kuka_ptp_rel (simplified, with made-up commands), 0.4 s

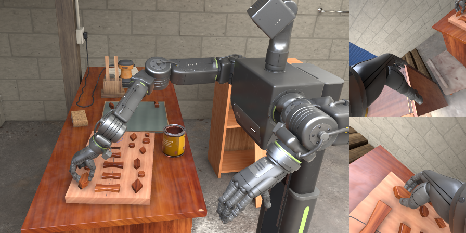R joints 93 7 -114 65 63 -61 85, 661 -22 51, 0 0 -100, 97 -24 0, 21, tips 13 21 104, 19 55 105, 5 55 106, -8 35 47, -18 35 43. L joints 47 127 -40 124 112 -50 9, 353 446 272, 0 0 -100, -100 0 0, 81, tips 13 10 103, 18 -89 104, 3 -90 105, -11 -90 102, -24 -88 86. Torso joints 789. Base. Camera 640 907 720, -25 -86 -44, -96 26 4

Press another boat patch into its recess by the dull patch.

R: PTP_REL {A1 -0.57, A2 0.23, A3 0.04, A4 -0.93, A5 -0.08, A6 1.11, A7 -1.44}
R: GRIP(6.3)
